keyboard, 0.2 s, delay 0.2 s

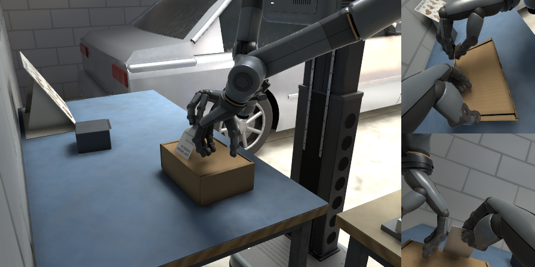R -8 334 903, -47 64 -61, -68 -70 -22, 0, tips 17 39 123, 24 51 124, 6 54 123, -13 50 121. L 50 382 822, 12 99 -8, 80 -14 -59, 52, tips 17 -13 123, 27 -81 124, 6 -81 125, -16 -81 121. Base. Camera 1306, 0 38 93, 100 1 0

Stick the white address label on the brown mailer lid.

R> d10 f14 w6
